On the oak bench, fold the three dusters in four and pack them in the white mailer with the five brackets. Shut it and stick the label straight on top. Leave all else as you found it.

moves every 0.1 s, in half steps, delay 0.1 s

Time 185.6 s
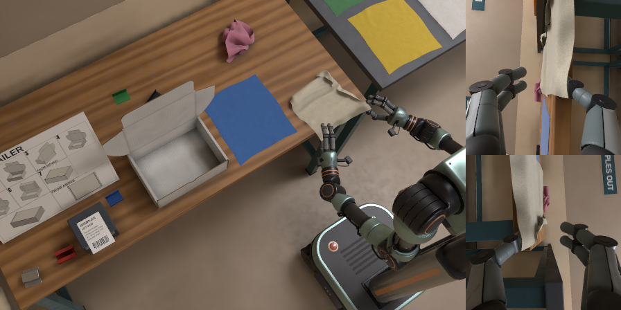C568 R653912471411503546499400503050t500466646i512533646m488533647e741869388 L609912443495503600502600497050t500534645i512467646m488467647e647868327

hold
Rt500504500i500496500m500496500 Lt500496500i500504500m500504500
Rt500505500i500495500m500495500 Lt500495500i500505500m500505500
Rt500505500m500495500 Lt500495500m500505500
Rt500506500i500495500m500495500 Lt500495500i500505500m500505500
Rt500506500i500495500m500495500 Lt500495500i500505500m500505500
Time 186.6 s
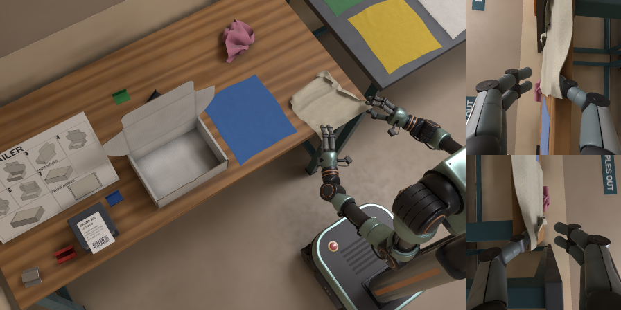C568 R653912471411503546499400503028t500478646i512523646m488523647e741869387 L609912443495503600502600497030t500524646i512477646m488477647e647868327

Rt500506500i500495500m500495500 Lt500495500i500504500m500505500
Rt500506500i500495500m500495500 Lt500495500i500504500m500505500
Rt500506500i500495500m500495500 Lt500495500i500504500m500505500
Rt500506500i500495500m500495500 Lt500495500i500504500m500505500
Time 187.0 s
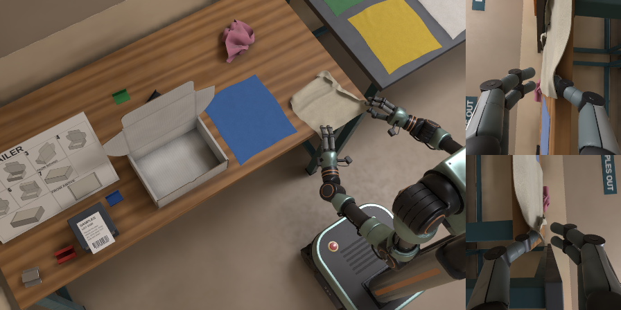C568 R653912471411503546499400503015t500485646i512517647m488517647e741869388 L609912443495503600502600497019t500518646i512481646m488483647e647868327

Rt500506500i500495500m500495500 Lt500495500i500504500m500505500
Rt500506500i500495500m500495500 Lt500495500i500504500m500505500
Rt500506500i500495500m500494500 Lt500495500i500504500m500506500
Rt500506500i500495500m500494500 Lt500495500i500504500m500506500
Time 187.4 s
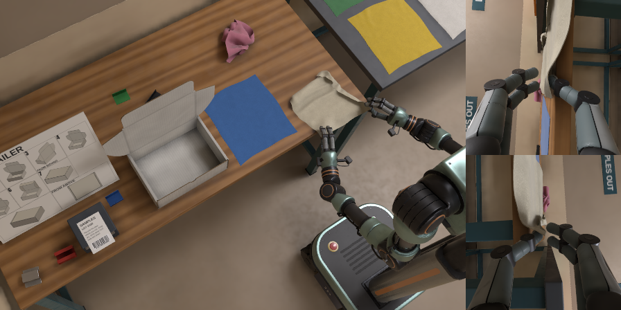C568 R653912471411503546499400503004t500491646i512512647m488512647e741869388 L609912443495503600502600497009t500512646i512485646m488488647e647868327

Rt500506500i500495500m500494500 Lt500495500i500504500m500506500
Ri500495500m500494500 Lt500495500i500504500m500506500
Ri500494499m500494499 Lt500494499i500505500m500506499
Ri500493499m500493499 Lt500493499i500505500m500507499
